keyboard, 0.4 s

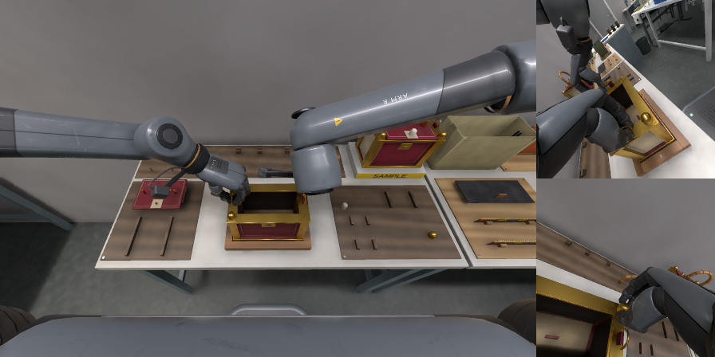R 90 477 318, 0 100 0, 28 0 96, 11, tips 17 34 123, 25 62 124, 6 60 125, -13 41 59. L -87 478 272, 0 100 1, -100 0 0, 0, tips 17 -38 123, 24 -53 124, 6 -53 124, -14 -43 56. Base. Head 0 55. Camera 1405, 0 82 57, 100 0 0

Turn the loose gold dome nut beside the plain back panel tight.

R> r1 w2 e43 x11 thumb -1 -4 1 index 1 2 0 middle 0 3 1 ring 0 1 -1
